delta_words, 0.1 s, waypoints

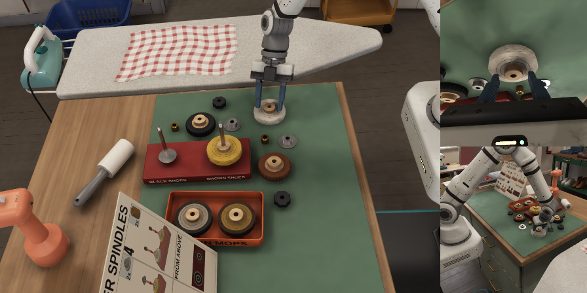R 49 855 867, -15 87 -47, 96 0 -29, 52. Base. Camera 903, -8 76 65, 99 10 0

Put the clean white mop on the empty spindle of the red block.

R right 1 away 1 ccw 1 close 51 B499500500
